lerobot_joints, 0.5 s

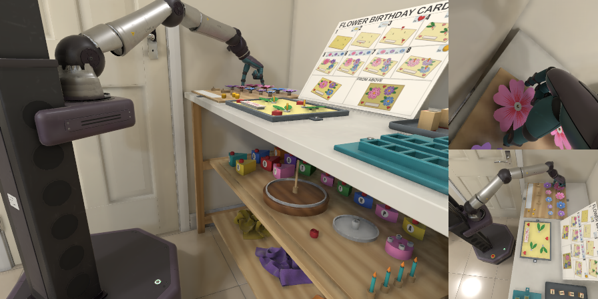R joints 7 63 -2 36 -22 50 40, 816 -146 815, 1 0 -100, 79 -62 1, 65, tips 15 -8 124, 15 101 125, 7 44 74, -10 40 66, -21 39 59. Torso joints 504. Base. Camera -352 -697 901, 81 50 -31, 52 -85 0
{"j1.pos": 7.0, "j2.pos": 63.4, "j3.pos": -1.9, "j4.pos": 35.5, "j5.pos": -21.6, "j6.pos": 49.7, "j7.pos": 40.4, "grip.pos": 68, "thumb_x.pos": 15.4, "thumb_y.pos": -7.7, "thumb_z.pos": 123.8, "index_x.pos": 15.4, "index_y.pos": 101.3, "index_z.pos": 125.0, "middle_x.pos": 6.5, "middle_y.pos": 43.5, "middle_z.pos": 74.4, "ring_x.pos": -9.6, "ring_y.pos": 40.4, "ring_z.pos": 65.8, "little_x.pos": -21.4, "little_y.pos": 39.3, "little_z.pos": 59.5, "t1.pos": 504.3, "forward.pos": 0.0, "left.pos": 0.0, "turn_left.pos": 0.0}

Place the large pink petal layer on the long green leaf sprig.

{"j1.pos": 7.0, "j2.pos": 63.4, "j3.pos": -2.0, "j4.pos": 35.7, "j5.pos": -21.6, "j6.pos": 49.5, "j7.pos": 40.5, "grip.pos": 55, "thumb_x.pos": 15.5, "thumb_y.pos": 1.0, "thumb_z.pos": 124.0, "index_x.pos": 15.4, "index_y.pos": 93.1, "index_z.pos": 125.3, "middle_x.pos": 6.6, "middle_y.pos": 43.5, "middle_z.pos": 73.6, "ring_x.pos": -9.6, "ring_y.pos": 40.4, "ring_z.pos": 65.9, "little_x.pos": -21.2, "little_y.pos": 39.3, "little_z.pos": 59.5, "t1.pos": 504.3, "forward.pos": -0.2, "left.pos": 0.2, "turn_left.pos": 0.0}
